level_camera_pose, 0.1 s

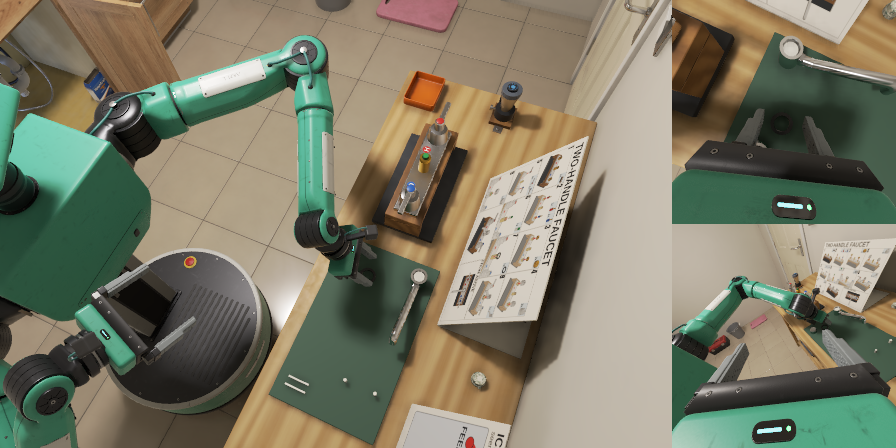R -338 757 247, 61 35 71, 68 23 -69, 110. L -4 1078 411, 49 87 -9, -18 0 -98, 57. Base. Camera 1937, -7 90 44, 100 7 0
R416689312561535571568523431110 L499770353549587491482500402057 B500500500

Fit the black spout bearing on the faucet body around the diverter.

L499773353
